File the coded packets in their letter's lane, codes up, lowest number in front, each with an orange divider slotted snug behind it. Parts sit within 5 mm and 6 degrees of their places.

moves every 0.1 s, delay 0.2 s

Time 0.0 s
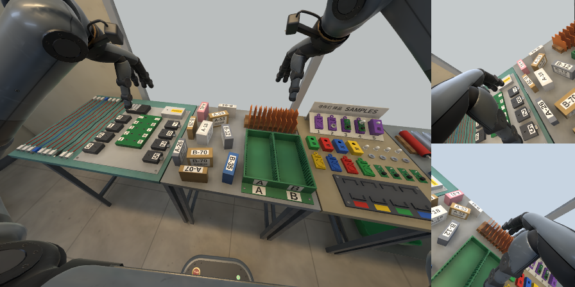C547 R552548353500600500508500600096t517487622i529606624m506607625r482607621e612543281 L445549347500600500491500400096t517513622i529394623m506393625r482393621e383557281

hold
R500498500 L500498500
R500494500e500494500 L500494500e500494500
R500489500e500489500 L500489500e500489500
R500484499e500484500 L500484499e500484500
R500479499e500481501 L500479499e500481501
R500474500e499477501 L500474500e501476502
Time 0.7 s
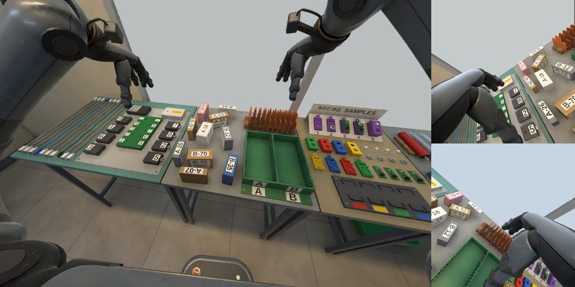C547 R552547353500600500508500600096t517487622i529606624m506607625r482607621e612542281 L445549347500600500491500400096t517513622i529394623m506393625r482393621e383556281

R500477500e499478500 L500477500e501478500
R500479500e500479500 L500479500e500479500
R500479500e500479500 L500478500e500479500
R500478500e500478500 L500478500e500478500
R500479500e500479500 L500479499e500479500
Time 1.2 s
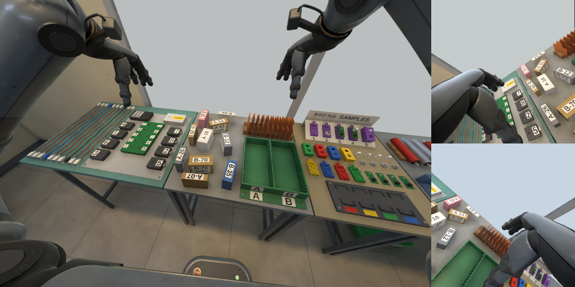C547 R551546353500600500508500600096t517487622i529606624m506607625r482607621e612543282 L445547347500600501491501400096t517513622i529394623m506393625r482393621e384557282

R500480500e500480500 L500481499e500480499
R500480500e500479500 L500480500e500479499
R500478499e500478500 L500477500e500478500
R500477499e500478499 L500477500e501478500
R500478500e500478500 L500479500e500479500
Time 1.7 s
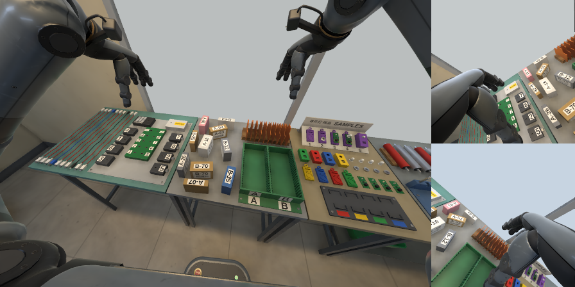C547 R552547353500600500508500600096t517487622i529606624m506607625r482607621e612542282 L445548347500600500491500400096t517513622i529394623m506393625r482393621e384556281

R500478500e500478500 L500479500e500479500
R500478500e500478500 L500478500e500478500
R500479500e500479500 L500479500e500478499
R500479500e500479500 L500479500e500478499
R500478500e500478499 L500478500e500478499
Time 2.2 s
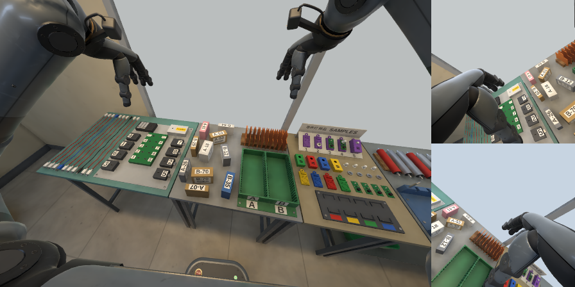C547 R552547353500600500508500600096t517487622i529606624m506607625r482607621e612543282 L445548347500600500491500400096t517513622i529394623m506393625r482393621e384557281

R500481500e500481500 L500480499e500481500
R500486499e501484499 L500485499e499485498
R500491500e502487498 L500490500e499488498
R500496500 Le499493498
hold
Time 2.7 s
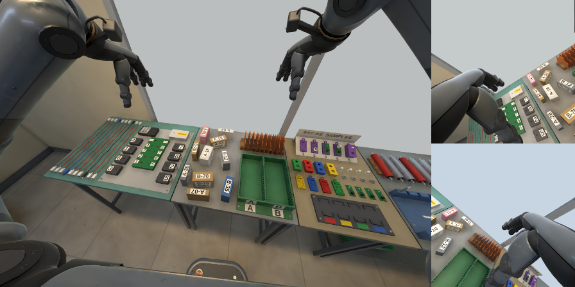C547 R552548353500600500508500600096t517487622i529606624m506607625r482607621e612542281 L445549347500600500491500400096t517513622i529394623m506393625r482393621e383557281

R500499500
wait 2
B500500499
B500500492
B500500478
R501500500 B500500461
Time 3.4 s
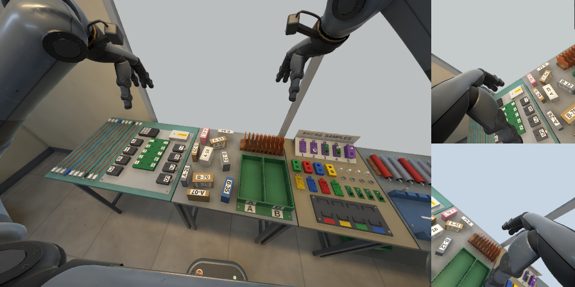C547 R552548353500600500508500600096t517487622i529606623m506607625r482607621e612542281 L445549347500600501491501400096t517513622i529394623m506393625r482393621e383557281

R504500500 L503499500 B500500447
R505500499 L505499500 B500500438
B500500432
B500500430
B500500430
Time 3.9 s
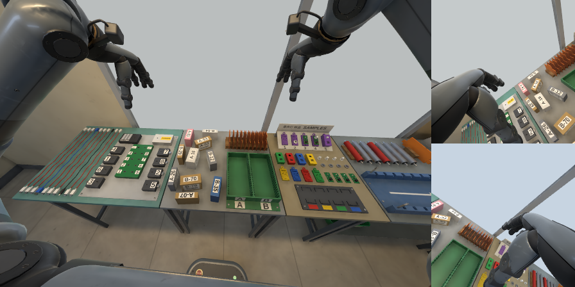C547 R552548353500600500508500600096t517487622i529606624m506607625r482607621e614542278 L446549347500600500491500400096t517513622i529394623m506393625r482393621e385556284

L499500500 B500500434
B500500442
B500500454
L499499499 B500500468
B500500483
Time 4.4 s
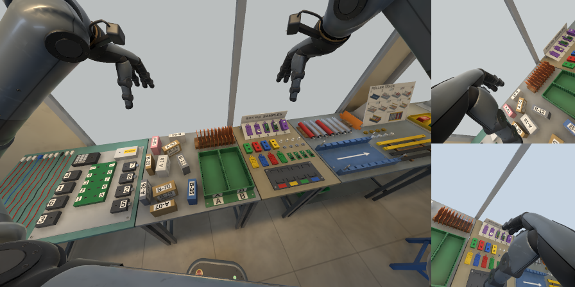C547 R552548353500600500508500600096t517487622i529606623m506607625r482607621e612542281 L446549347500600500491500400096t517513622i529394623m506393625r482393621e383556281

R496499500 L496500499 B504500496
B514500502
B528500502
B541500501
B550500500
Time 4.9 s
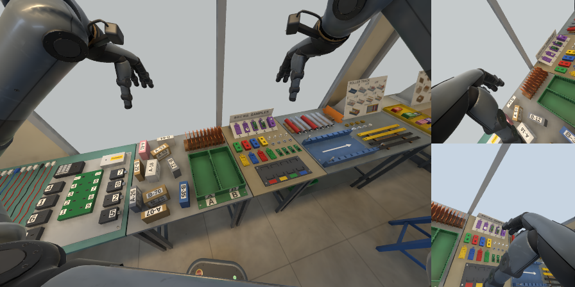C546 R552547353500600501508499600096t517487622i529606624m506607625r482607621e613543285 L445549347500600501491501400096t517513622i529394623m506393625r482393621e384557285

B552500500
B549500499
B541500500
B529500500
B514500500
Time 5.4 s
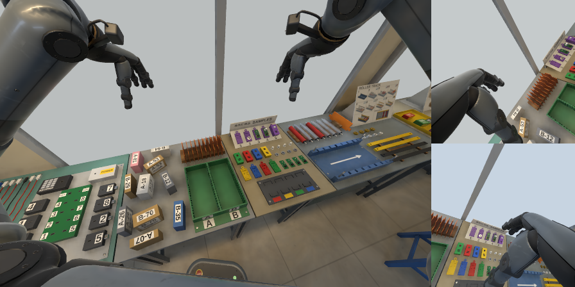C547 R552549353500600499508501600096t517487622i529606623m506607625r482607621e612542281 L445550347500600500491500400096t517513622i529394623m506393625r482393621e383556281

B503500505
B499500518
R499498496 L499498495 B499500535
R497500501 B499500551
R495501504 L495502503 B499500562
